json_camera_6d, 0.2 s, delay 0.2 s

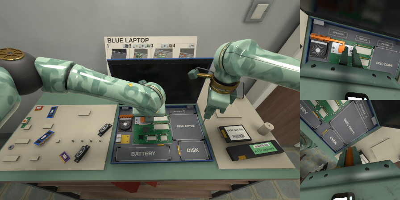R 203 45 461, 1 68 73, 35 -69 64, 17. L -5 64 557, -1 32 95, 100 -2 2, 13. Base. Head -1 47. Camera 507, 0 -68 -74
{"right": {"position": [0.203, 0.045, 0.461], "rotation": [-0.937, -0.249, 0.245, 0.349, -0.688, 0.637], "gripper": 0.017}, "left": {"position": [-0.005, 0.064, 0.557], "rotation": [-0.025, -0.948, 0.318, 1.000, -0.020, 0.019], "gripper": 0.013}, "base": [0.000, 0.000, 0.000], "head": [-0.014, 0.825]}

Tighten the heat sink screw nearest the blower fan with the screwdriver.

{"right": {"position": [0.090, 0.029, 0.475], "rotation": [-0.925, -0.275, 0.262, 0.379, -0.682, 0.625], "gripper": 0.014}, "left": {"position": [-0.082, 0.053, 0.519], "rotation": [0.016, -0.930, 0.366, 1.000, 0.020, 0.008], "gripper": 0.032}, "base": [0.000, 0.000, 0.000], "head": [-0.016, 0.826]}
